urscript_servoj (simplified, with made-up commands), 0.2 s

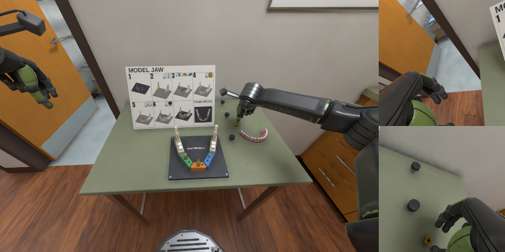R joints 92 45 -98 90 -125 76 -98, 599 -278 918, 0 0 -100, 86 -51 0, 29, tips 15 25 124, 24 69 125, 6 69 125, -10 40 66, -21 39 59. L joints 131 70 -96 112 79 -101 65, 434 369 1156, 1 1 -100, -86 -50 -2, 40, tips 15 -19 125, 24 -74 126, 6 -74 125, -10 -40 66, -22 -39 59. Torso joints 382. Base. Head -3 44. Camera 104 -3 1355, 72 -3 -70, -5 -100 0
right: servoj([1.6125, 0.7794, -1.7182, 1.5651, -2.1873, 1.3256, -1.7070])
right: rq_move(177)
right: set_thumb([0.015, 0.025, 0.124])
right: set_index([0.024, 0.069, 0.125])
right: set_middle([0.006, 0.069, 0.125])
right: set_ring([-0.010, 0.040, 0.066])
right: set_little([-0.021, 0.039, 0.059])
left: servoj([2.2813, 1.2150, -1.6733, 1.9545, 1.3733, -1.7710, 1.1428])
left: rq_move(149)
left: set_thumb([0.015, -0.019, 0.125])
left: set_index([0.024, -0.074, 0.126])
left: set_middle([0.006, -0.074, 0.125])
left: set_ring([-0.010, -0.040, 0.066])
left: set_little([-0.022, -0.039, 0.059])
set_torso([0.382])
set_base([0.000, 0.000, 0.0000])
set_head([-0.0459, 0.7708])

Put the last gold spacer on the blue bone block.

right: servoj([1.5853, 0.7748, -1.7269, 1.5587, -2.2098, 1.3037, -1.6891])
right: rq_move(189)
right: set_thumb([0.015, 0.028, 0.124])
right: set_index([0.024, 0.066, 0.125])
right: set_middle([0.006, 0.067, 0.125])
left: set_index([0.024, -0.075, 0.126])
left: set_middle([0.006, -0.075, 0.126])
left: set_ring([-0.010, -0.041, 0.066])
left: set_little([-0.022, -0.040, 0.059])
set_base([0.000, 0.000, 0.0001])
